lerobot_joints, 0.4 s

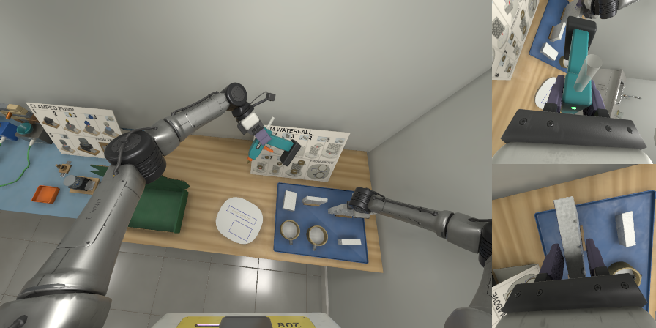R joints 47 61 -105 91 42 -62 -25, 328 -492 155, -5 -42 -90, -99 11 0, 39. L joints 68 8 -84 54 124 -77 144, 541 -64 400, -50 -62 -61, -73 -7 67, 32. Torso joints 659. Base. Head 0 69. Camera 216 0 982, 36 0 -93, 0 -100 0
{"right_j1.pos": 46.6, "right_j2.pos": 61.3, "right_j3.pos": -104.8, "right_j4.pos": 91.2, "right_j5.pos": 41.6, "right_j6.pos": -62.5, "right_j7.pos": -25.1, "right_grip.pos": 42, "left_j1.pos": 67.5, "left_j2.pos": 7.6, "left_j3.pos": -84.0, "left_j4.pos": 53.6, "left_j5.pos": 124.0, "left_j6.pos": -77.2, "left_j7.pos": 144.2, "left_grip.pos": 34, "t1.pos": 659.3, "forward.pos": 0.0, "left.pos": 0.0, "turn_left.pos": 0.0, "pan.pos": -0.1, "tilt.pos": 68.8}

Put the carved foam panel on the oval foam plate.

{"right_j1.pos": 45.5, "right_j2.pos": 60.4, "right_j3.pos": -104.8, "right_j4.pos": 88.5, "right_j5.pos": 41.4, "right_j6.pos": -60.5, "right_j7.pos": -25.5, "right_grip.pos": 42, "left_j1.pos": 67.5, "left_j2.pos": 7.6, "left_j3.pos": -83.8, "left_j4.pos": 53.5, "left_j5.pos": 124.3, "left_j6.pos": -77.4, "left_j7.pos": 143.9, "left_grip.pos": 0, "t1.pos": 659.4, "forward.pos": -0.1, "left.pos": -0.1, "turn_left.pos": 0.0, "pan.pos": 0.0, "tilt.pos": 68.8}
